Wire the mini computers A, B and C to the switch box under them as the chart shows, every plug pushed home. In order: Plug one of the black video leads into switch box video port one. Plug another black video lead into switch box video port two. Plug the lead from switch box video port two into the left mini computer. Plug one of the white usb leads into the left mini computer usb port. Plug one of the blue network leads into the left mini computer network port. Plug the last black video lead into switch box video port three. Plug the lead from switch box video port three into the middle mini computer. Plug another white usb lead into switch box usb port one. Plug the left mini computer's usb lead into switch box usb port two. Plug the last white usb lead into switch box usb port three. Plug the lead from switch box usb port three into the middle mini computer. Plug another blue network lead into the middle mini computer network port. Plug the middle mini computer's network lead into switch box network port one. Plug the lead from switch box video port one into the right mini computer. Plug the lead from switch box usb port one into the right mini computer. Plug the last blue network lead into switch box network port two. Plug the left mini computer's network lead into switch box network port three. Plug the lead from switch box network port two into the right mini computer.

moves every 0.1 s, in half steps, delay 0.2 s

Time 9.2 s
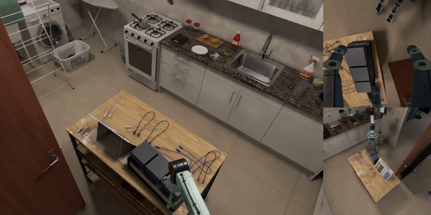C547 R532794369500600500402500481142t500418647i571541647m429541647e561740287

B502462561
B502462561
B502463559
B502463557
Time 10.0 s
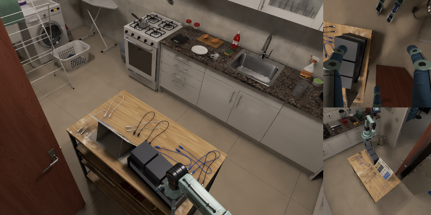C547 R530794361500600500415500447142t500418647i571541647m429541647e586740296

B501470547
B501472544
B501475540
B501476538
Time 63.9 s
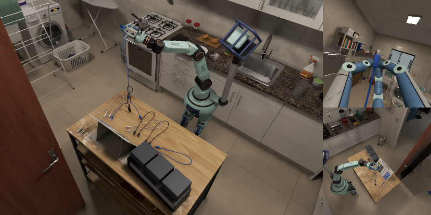C547 R452696600409465522517515597006t500483646i506506646m496507643e585744621

R519460480504500518500
R507518490504500515500
R496482503
R490420511
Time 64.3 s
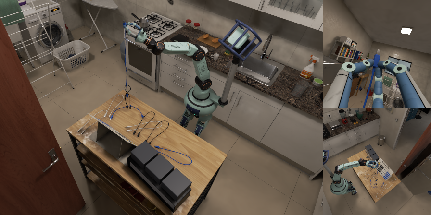C547 R456689596415452520515514598006t500483646i506506646m496507643e585744620

R499438502
R511488488
R515504488
R506502496
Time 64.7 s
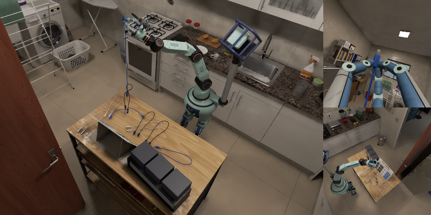C547 R455680596417449520515514598006t500483646i506506645m496507643e580746618

hold
hold
R500500500
hold
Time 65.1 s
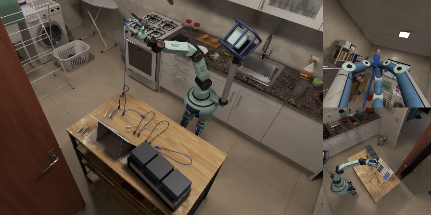C547 R457681595417448520515513598006t500483646i506506645m496507643e582746618

hold
hold
hold
hold
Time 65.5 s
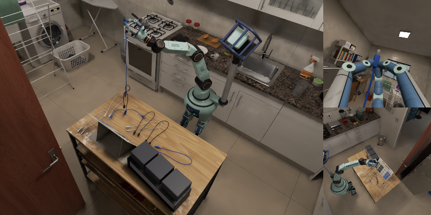C547 R457681595417448520515513598006t500483646i506506645m496507643e582746619

hold
hold
hold
Ri477484481m521483481
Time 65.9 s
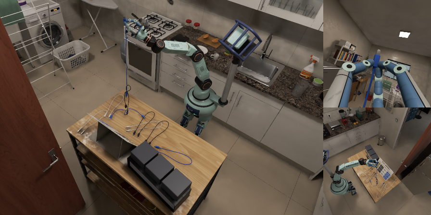C547 R457681595417448520515513598006t500483646i506506645m496507643e582746619

hold
hold
hold
hold
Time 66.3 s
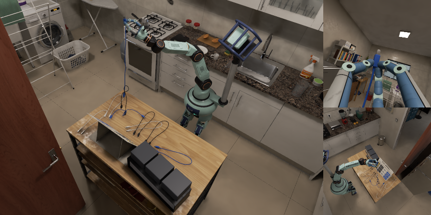C547 R457681595417448520515513598006t500483646i506506646m496507643e582746619

hold
hold
hold
hold
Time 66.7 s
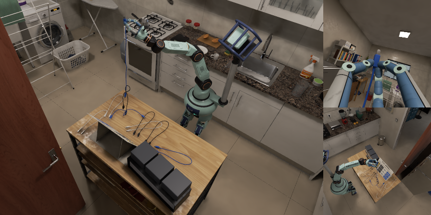C547 R457681595417448520515513598006t500483646i506506646m496507643e582746619

hold
hold
hold
hold
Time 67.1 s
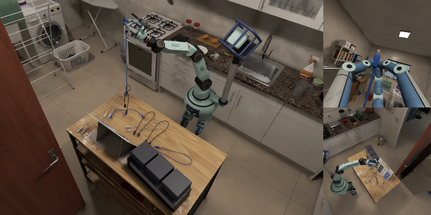C547 R457681595417448520515513598006t500483646i506506646m496507643e582746619

hold
hold
hold
hold
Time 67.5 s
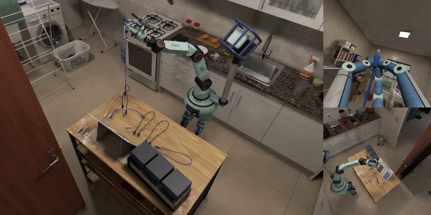C547 R457681595417448520515513598006t500483646i506506646m496507643e582746619

hold
hold
hold
hold
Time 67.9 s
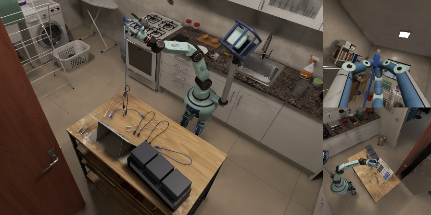C547 R457681595417448520515513598006t500483646i506506646m496507643e582746619

hold
Rt501524486m521482480
hold
hold
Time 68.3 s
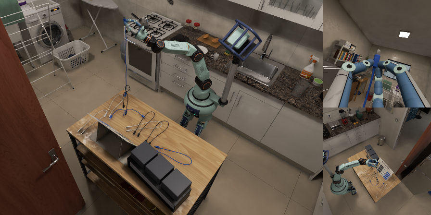C547 R457681595417448520515513598006t500483646i506506646m496507643e582746619

hold
hold
hold
E511502
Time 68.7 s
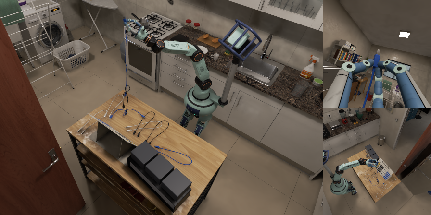C547 R457681595417448520515513598006t500483646i506506646m496507643e582746619

E535507
E564513
E584517
E582517
E558512
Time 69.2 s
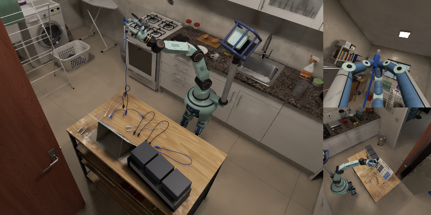C547 R457681595417448520515513598006t500483646i506506646m496507643e582746619

Ri478484481m520482480
Ri479484481m519482480
Ri479483481
hold
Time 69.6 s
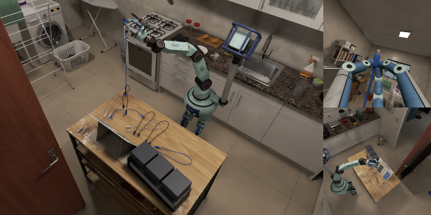C547 R457681595417448520515513598006t500483646i506506646m496507643e582746619

Ri480484482m517482481
hold
Ri481484482
Ri480484482
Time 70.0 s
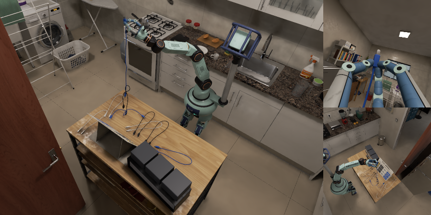C547 R457681595417448520515513598006t500483646i506505645m496506642e582746619

hold
Rm518482482
Ri479484483
hold
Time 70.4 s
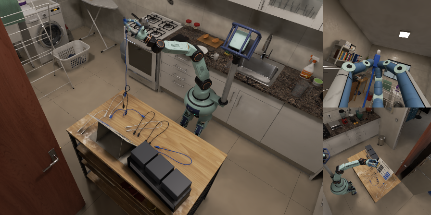C547 R457681595417448520515513598006t500483646i506505645m496506642e582746619

R500500497
R504500492501498502500i478484482m519482482
R507500484
R511500473500498500500
R515500465500496500500
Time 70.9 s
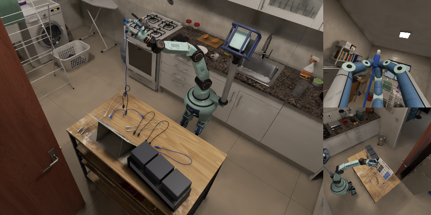C547 R458681594417448519514513598006t500483646i506505645m496506642e582746618

R518500462500496500500
R520498461500494503500
R523498455500494503500
R527500447501494502500
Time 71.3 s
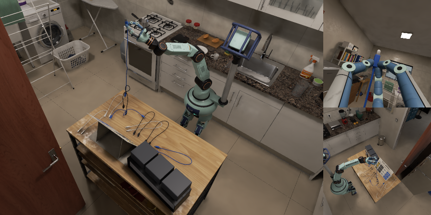C547 R461681586416448517511513598006t500483646i506505645m496506642e583746617

R532498438501492502500
R535498430501492502500
R540500429500492503500
R541500430500490503500
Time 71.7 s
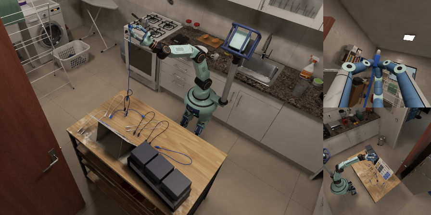C547 R467681574416446512506513599006t500483646i506505645m496506642e585746615

R542500432500490500500
R545498432501490502500t501525486m519482483
R548500435500492503500
R549500434500492503500
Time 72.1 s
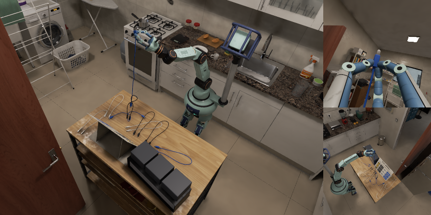C547 R477681558416446507499513599006t500483646i506505645m496506642e588746611

R551500435501490502500t501525485
R553500439501490502500
R554500443500492503500
R554500443500492503500
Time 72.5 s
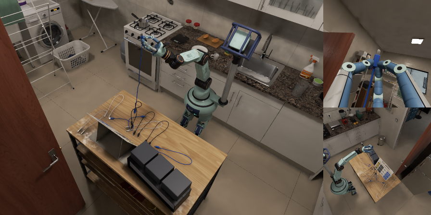C547 R488681543417445501493513599006t500483646i506505645m496506642e590746607

R557500443500490503500
R561498445501490502500
R562498449501492502500t501525485i477485482m519485484
R563500448500490503500
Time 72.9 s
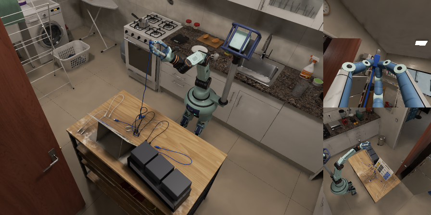C547 R500681531418443495486513598006t500483646i507505645m496507642e594746604

R563502448498490501500
R564500452500492500500
R567498456501492502500
R568500457500490503500
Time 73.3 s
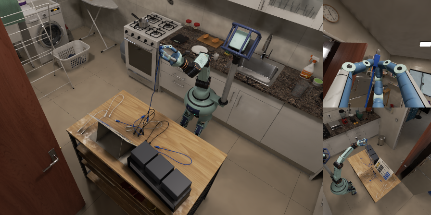C547 R515681519418443490479513597006t500484646i507506645m496507642e597747601

R570500459500490503500
R571500460500490500500
R572500462500490500500
R572500465500492500500
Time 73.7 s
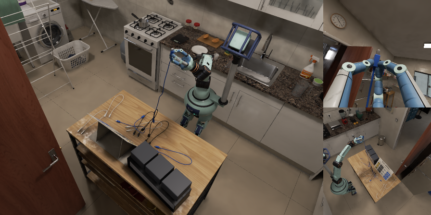C547 R530681510420442484473512595006t500484646i507506645m496507642e601747599

R573500466501492502500
R576500469500490500500
R577500474500490500500
R578500475498490501500
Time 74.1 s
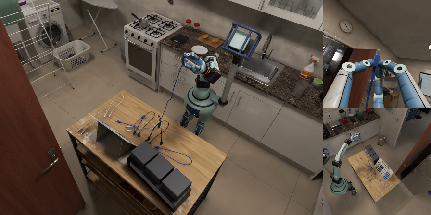C547 R546681502421442479466512593006t500484646i507506645m496507642e606748597

R578500475498492501500
R578500478501492502500t501521489i481487487m514487489
R580500481501490502500t501518490i485489489m511488491
R581500485500490500500t501518490
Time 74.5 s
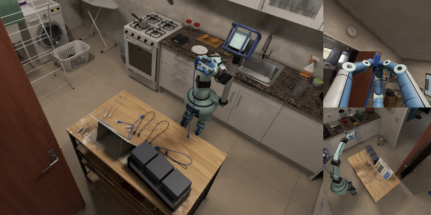C547 R563681497422442474460513591006t500484646i507506645m496507642e611748595

R580500487500490500500t501518491i484488489m512488491
R580500487500490500500t501518491
R575500490500492500500t501518491
R569500493498492501500t501518490
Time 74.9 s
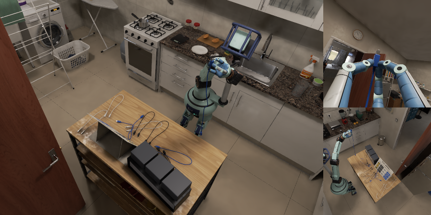C547 R581682493425443468453512588007t500483646i507506646m496507643e616748594

R563500495498492501500t501518490
R556500496500494500500t501518490
R547500498500496500500t501518490
R542500497501496502500t501518490m513489490
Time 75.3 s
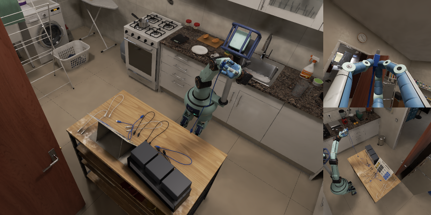C547 R596682492427442464448513585007t500483646i507506646m496507643e621749594

R537500498500496503500t501518490i484489488
R531500500498496501500t501518490
R524500501500496500500t501518490
R516500500t501518490
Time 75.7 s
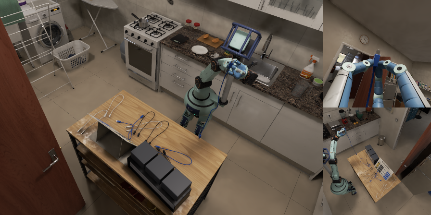C547 R605682491428442462446512583007t500483646i507506646m496507643e625749593

Rt501518490
Rt501518490
Rt501518490
Rt501518490
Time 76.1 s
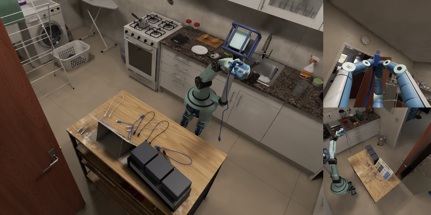C547 R608682492429442460445512582007t500483646i507506646m496507643e626749593

Rt501518490
Rt501518491
hold
hold
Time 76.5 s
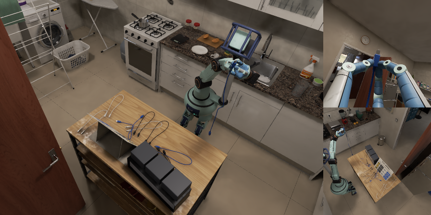C547 R608682492429442460444512582007t500483646i507506646m496507643e626749593

hold
hold
hold
hold
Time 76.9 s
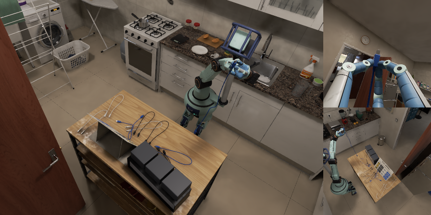C547 R608682491429442460444512582007t500483646i507506646m496507643e626749593

hold
hold
hold
hold
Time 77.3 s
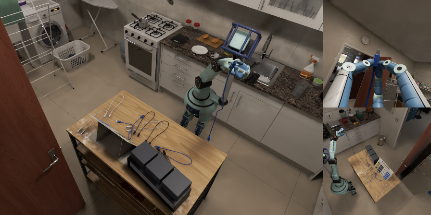C547 R608682491429442460444512582007t500483646i507506646m496507643e626749593

hold
hold
hold
hold
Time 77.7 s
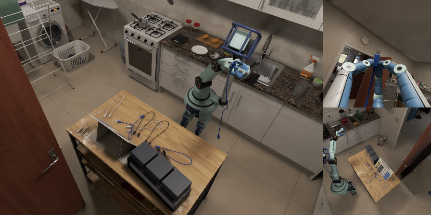C547 R608682491429442460444512582007t500483646i507506646m496507643e626749593

hold
Rt501518491i483489488
Rt501518491
Rt501518491
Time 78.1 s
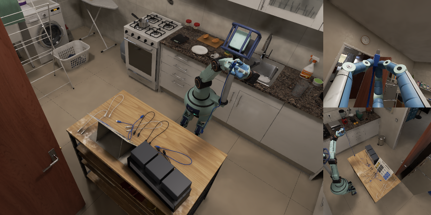C547 R608682491429442460444512582007t500483646i507506646m496507643e626749593

Rt501518491
Rt501518491m514490490
Rt501518491
Rt501518491
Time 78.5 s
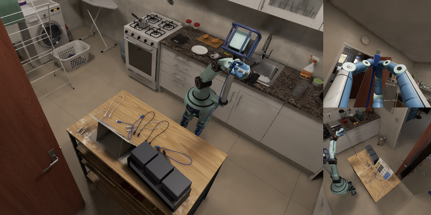C547 R608682491429442460444512582007t500483646i507506646m496507643e626749593

Rt501518491
Rt501518491
Rt501517491
Rt501517491
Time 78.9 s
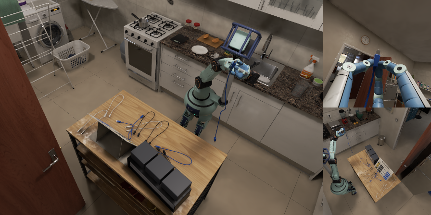C547 R608682491429442460444512582007t500483646i507506646m496507643e626749593

Rt501517491
Rt501517491
Rt501517491
Rt501517491
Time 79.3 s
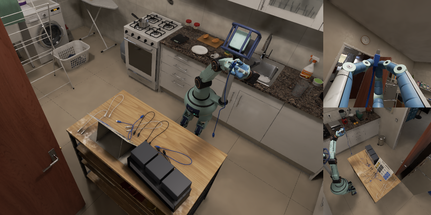C547 R608682491429442460444512582007t500483646i507506646m496507643e626749593

Rt501517491
Rt501517491
Rt501517491
Rt501517491
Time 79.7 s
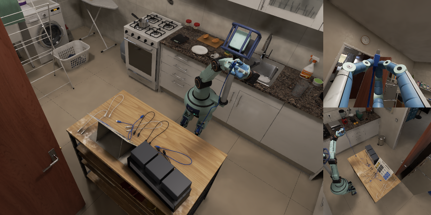C547 R608682491429442460444512582007t500483646i507506646m496507643e626749593

Rt501517491
Rt501517491
Rt501517491
Rt501517491
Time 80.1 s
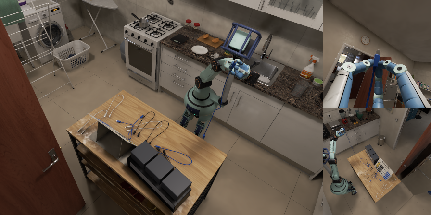C547 R608682491429442460444512582007t500483646i507506646m496507643e626749593

Rt501517491
Rt501517491
Rt501517491
Rt501517491
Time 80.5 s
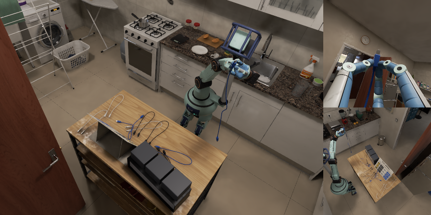C547 R608682491429442460444512582007t500483646i507506646m496507643e626749593

Rt501517491
Rt501517491
Rt501517491
Rt501517491
